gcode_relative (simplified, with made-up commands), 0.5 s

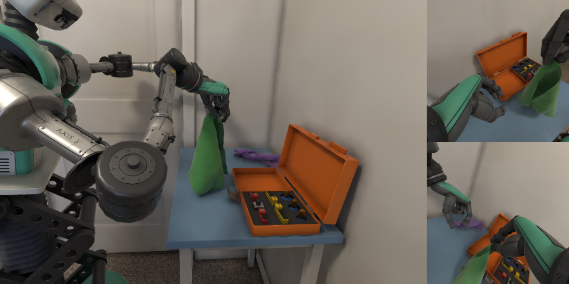R 533 -61 1035, 32 27 -91, 94 4 35, 0, tips 15 38 126, 25 50 126, 7 52 127, -10 43 56, -22 41 51. L 587 77 978, -23 -36 -90, -86 51 2, 21, tips 15 -28 124, 24 -65 126, 6 -65 125, -10 -41 66, -21 -39 60. Base. Camera 242 -723 1175, 37 87 -31, 92 -38 3

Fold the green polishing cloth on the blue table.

T2 G91 G1 X-6.5 Y-34.4 Z-35.2 A-8.5 B12.5 C-9.4 S20.2
T2 M100 (thumb) -0.9 -0.5 -0.3
T2 M100 (middle) 0.3 1.2 0.3
